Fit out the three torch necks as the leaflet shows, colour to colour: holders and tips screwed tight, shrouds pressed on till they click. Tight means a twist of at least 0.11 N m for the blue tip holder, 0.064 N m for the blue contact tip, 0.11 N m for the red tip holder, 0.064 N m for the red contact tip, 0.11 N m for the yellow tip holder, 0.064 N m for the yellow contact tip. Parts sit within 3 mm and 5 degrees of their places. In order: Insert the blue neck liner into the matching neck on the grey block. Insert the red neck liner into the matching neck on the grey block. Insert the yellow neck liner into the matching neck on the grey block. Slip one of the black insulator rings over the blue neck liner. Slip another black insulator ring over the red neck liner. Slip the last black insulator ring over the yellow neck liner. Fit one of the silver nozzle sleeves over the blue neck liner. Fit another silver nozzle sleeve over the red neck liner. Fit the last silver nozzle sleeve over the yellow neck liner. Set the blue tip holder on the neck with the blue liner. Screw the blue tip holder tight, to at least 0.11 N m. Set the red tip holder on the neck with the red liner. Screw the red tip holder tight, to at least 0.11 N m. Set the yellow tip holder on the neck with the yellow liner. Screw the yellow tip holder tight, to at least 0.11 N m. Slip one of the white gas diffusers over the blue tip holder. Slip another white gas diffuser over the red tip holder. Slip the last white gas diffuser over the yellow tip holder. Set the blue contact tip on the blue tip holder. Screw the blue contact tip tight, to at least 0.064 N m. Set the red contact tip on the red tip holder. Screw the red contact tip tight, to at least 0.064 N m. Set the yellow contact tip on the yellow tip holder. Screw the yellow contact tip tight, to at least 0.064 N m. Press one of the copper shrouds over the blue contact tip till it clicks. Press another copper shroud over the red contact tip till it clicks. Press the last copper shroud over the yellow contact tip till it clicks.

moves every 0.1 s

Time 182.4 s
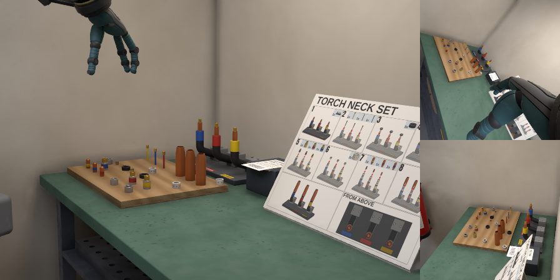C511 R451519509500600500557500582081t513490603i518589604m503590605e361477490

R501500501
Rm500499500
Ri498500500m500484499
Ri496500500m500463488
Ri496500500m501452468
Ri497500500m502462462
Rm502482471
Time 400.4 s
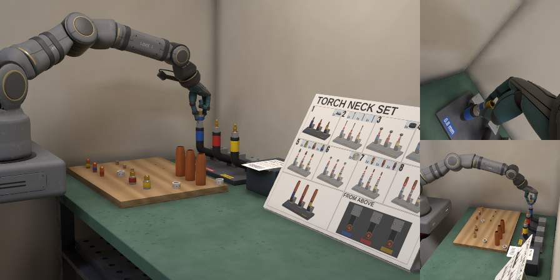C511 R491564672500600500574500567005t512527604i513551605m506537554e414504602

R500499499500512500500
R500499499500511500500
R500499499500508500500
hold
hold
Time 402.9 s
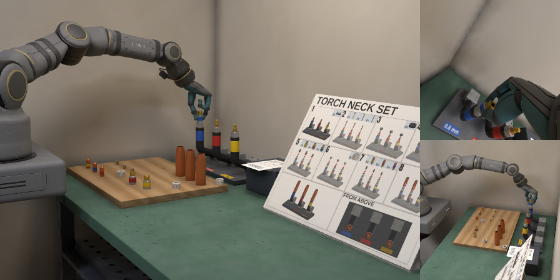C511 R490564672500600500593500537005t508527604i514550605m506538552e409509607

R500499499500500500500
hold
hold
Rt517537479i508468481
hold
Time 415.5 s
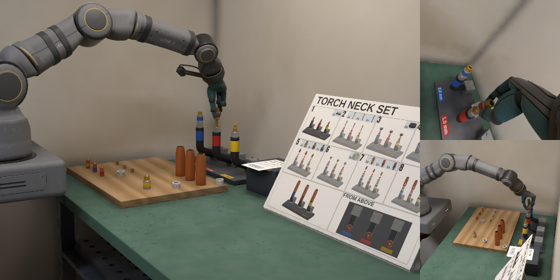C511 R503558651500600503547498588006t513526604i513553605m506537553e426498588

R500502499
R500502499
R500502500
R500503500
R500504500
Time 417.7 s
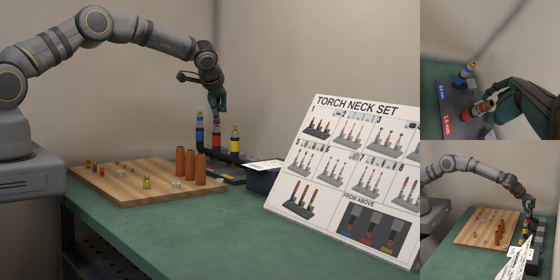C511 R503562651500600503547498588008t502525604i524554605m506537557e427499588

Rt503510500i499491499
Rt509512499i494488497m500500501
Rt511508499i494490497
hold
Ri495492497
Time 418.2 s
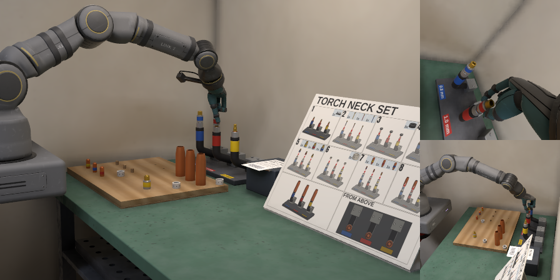C511 R503562651500600503547498589001t504529605i523549606m506537558e427499588

Rt510508498
R500500499t510509497i495491496
Rt510510496i495491495m500500501
Rt510511496i495490495
Ri496489496
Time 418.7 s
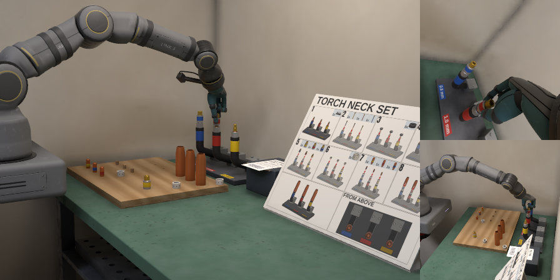C511 R503563651500600503546498589005t510527604i516552605m506537559e427499588

Rt508512496
Rt503500500i497500500
Rt502497500i498502500
Rt501495500i499504500
Rt500496499i501503499
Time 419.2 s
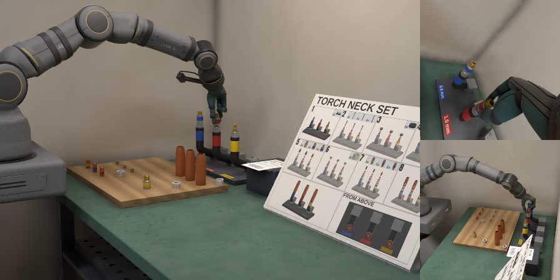C511 R503563651500600503546498589010t513524605i512555606m506537559e427499588

Rt494498500i506502500
Rt489502500i511498500
Rt487506500i512495500
Rt491507500i508493500
Rt499509499i501492499
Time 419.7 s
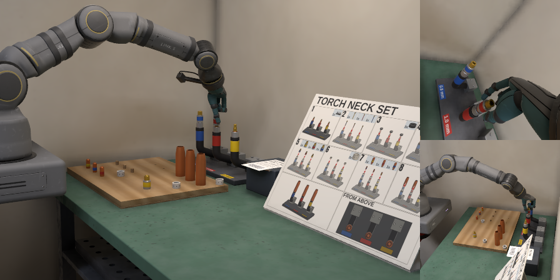C511 R503563651500600503547498588005t500527605i526551606m506537559e427499588

Rt506512499i495489498
Rt510512498i493487496
Rt510507499i495491497
hold
Rt511507498i496492496
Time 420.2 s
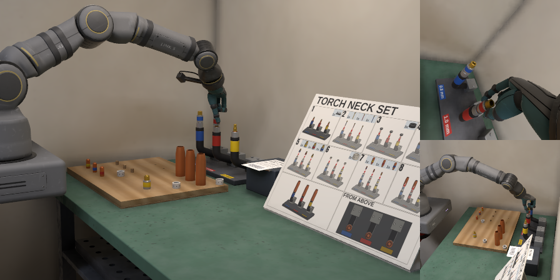C511 R503562651500600503546498589000t504530604i522549606m506537559e427499588

Ri495491496
Rt510509497i494491496
Rt510510497
Rt510511496i496489496
hold
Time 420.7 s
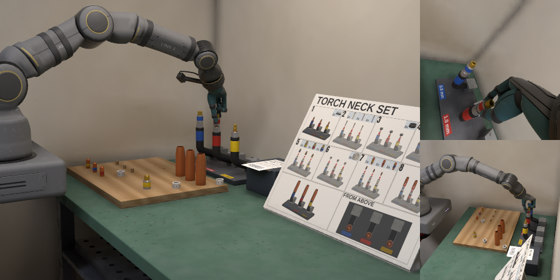C511 R503563651500600503546498589005t509527605i516552606m506537559e427499588

hold
Rt503499500i498501500
Rt502496500i498504500
Rt501495499i498505499
Rt497497499i503503499
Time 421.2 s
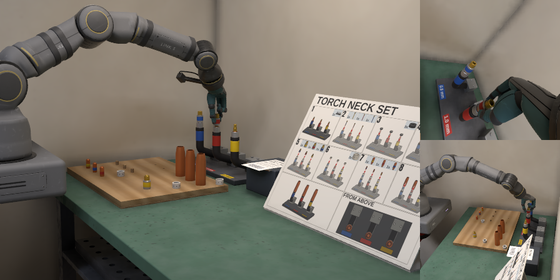C511 R503563651500600503546498589011t514523604i512556605m506537559e427499588

Rt491500500i509500500
Rt486504500i512496500
Rt488506500i511494500
Rt495508499i504492499
Rt504511499i497490498
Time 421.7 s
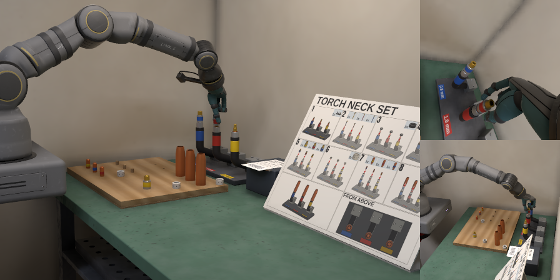C511 R503563651500600503547498588005t500527604i526552605m506537559e427499588

Rt509513499i493487497
Rt511508500i495491498
Ri496492497
Rt511507498i496491496
Ri495491496
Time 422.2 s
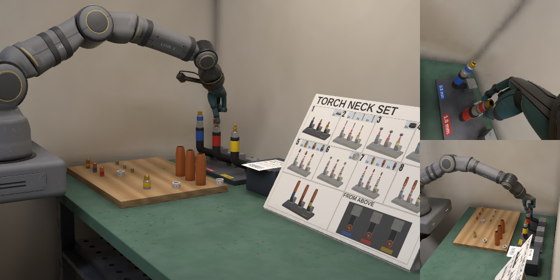C511 R503562651500600503547498588001t504530605i522549606m506537559e427499588

Rt510508497i494491496
Rt511509497
Rt511510496i496489496
Rt510511496i497488496
Rt508512496
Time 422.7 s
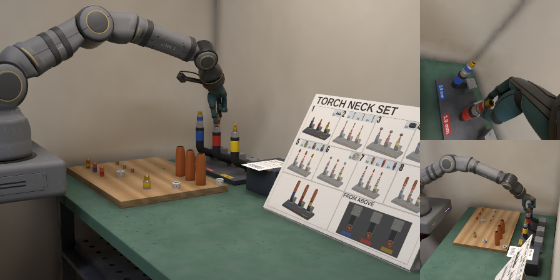C511 R503563651500600503547498588006t510527604i515552606m506537559e427499588

Rt504499500i498500500
Rt502497500i499503500
Rt501495500i499504500
Rt498496499i501503499
Rt493499500i507501500
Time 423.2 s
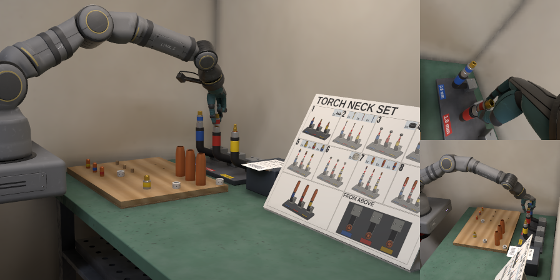C511 R503563651500600503546498589012t513522604i513556605m506537559e427499588

Rt488503500i511497500
Rt487506500i512495500
Rt493507500i507493500
Rt501510499i500491498
Rt508512499i495488497
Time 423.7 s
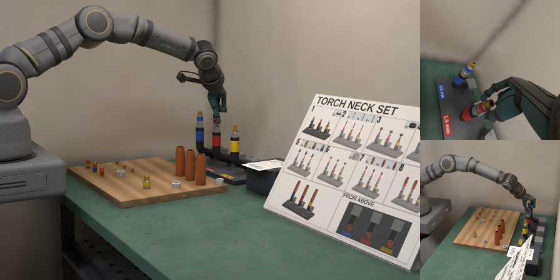C511 R503563651500600503547498588001t501530604i524549605m506537559e427499588

Rt510512498i494488496
Rt510507499i495491497
Ri495492497
Rt511507498
R500500499i495491496
Rt511509497i495491496
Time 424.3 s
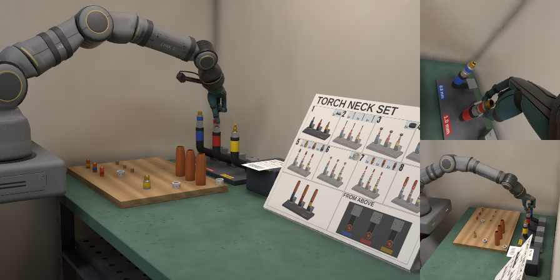C511 R503562651500600503546498589002t505529604i521550606m506537559e427499588

Rt511510496i495490495
Ri496489496
Rt509512496i497488496
Rt508512496
Rt504498500i498501500
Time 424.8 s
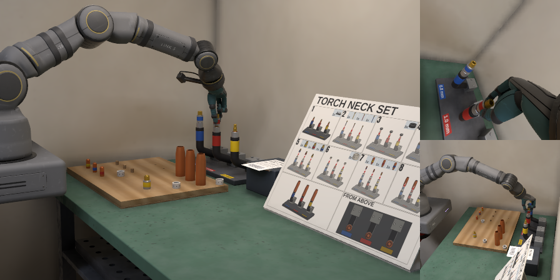C511 R503563651500600503547498588006t512527604i513553606m506537559e427499588

Rt503495500i499504500
Rt500495500
Rt495497500i505502500
Rt489501500i510499500
Rt487505500i513495500
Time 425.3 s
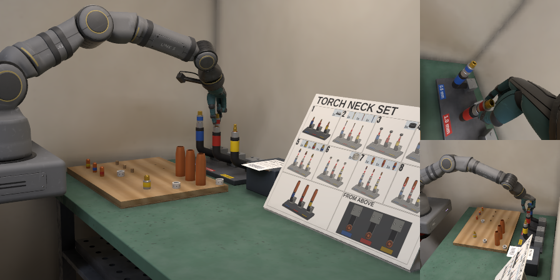C511 R503563651500600503546498589012t511522605i515556606m506537559e427499588

Rt490507499i509494499
Rt498509500i503492499
Rt505511499i496489498
Rt509512498i493488496
Rt510507499i494491497
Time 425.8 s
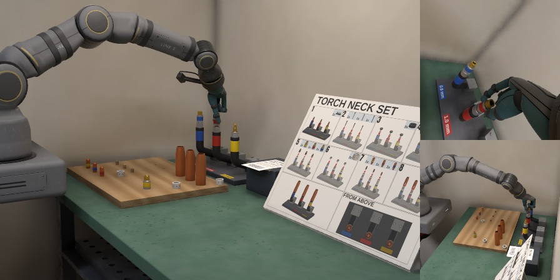C511 R503563651500600503547498588000t502531604i523548606m506537559e427499588

hold
Rt511507499i496492497
Rt511508498i496491496
Rt511508497i495491496
Rt511509496
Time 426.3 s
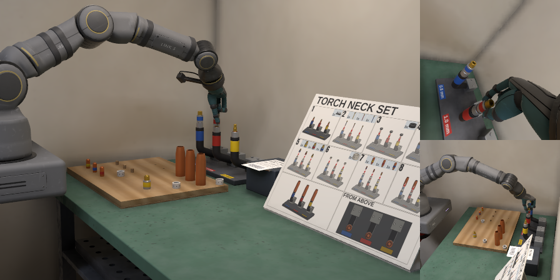C511 R503563651500600503547498588003t506529605i520551606m506537559e427499588

Rt510510496i495489496
Rt509511496
hold
Rt503499500i499501500
Rt501496500i499504500
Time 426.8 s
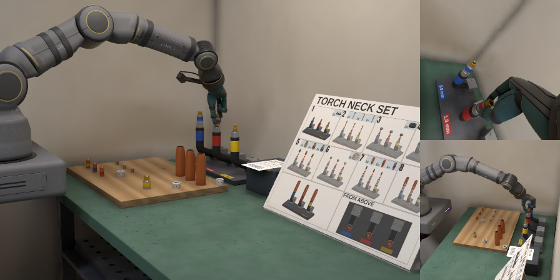C511 R503563651500600503547498589006t513526604i513553606m506537559e427499588

Rt501495500i500504500
Rt497497500i502503500
Rt492499500i508500500
Rt487504500i512497500
Rt488506500i512494500
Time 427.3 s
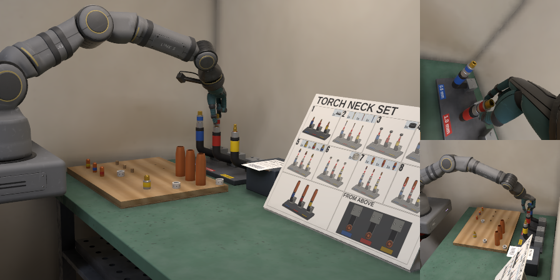C511 R503563651500600503547498588012t507522605i519556606m506537559e427499588

Rt494508499i506493499
Rt502510499i498490498
Rt508512498i493488496
Rt511508499i494490497
hold
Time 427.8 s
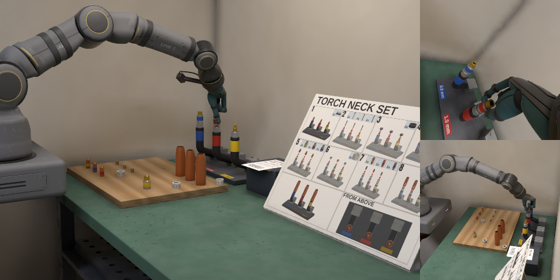C511 R503563651500600503546498589000t502531604i523549605m506537559e427499588

Ri496492497
Rt509508498i495491496
Rt510508497
Rt510509497i495490496
Rt510510496i496489496
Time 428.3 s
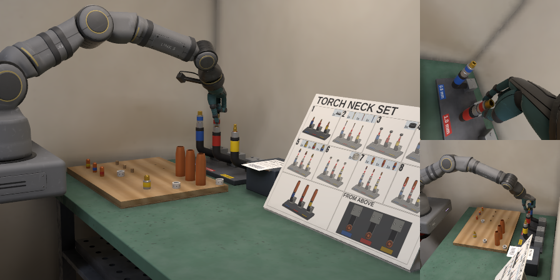C511 R503563651500600503546498589003t506528605i520551606m506537559e427499588

Rt509511496i496489496
R500500499t508512496
Rt503500500i497500500
Rt502497500i498503500
Rt501495500i498505500
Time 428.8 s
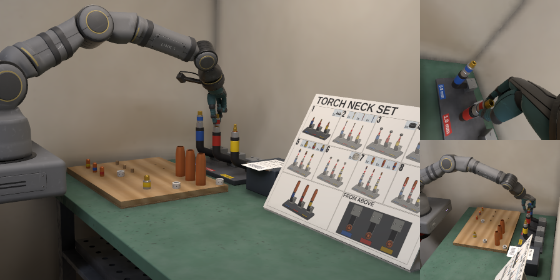C511 R503563651500600503546498589008t513525605i513554606m506537559e427499588

Rt500496499i501503499
Rt494498500i506501500
Rt489502500i511498500
Rt487506500i512495500
Rt491507500i508493500
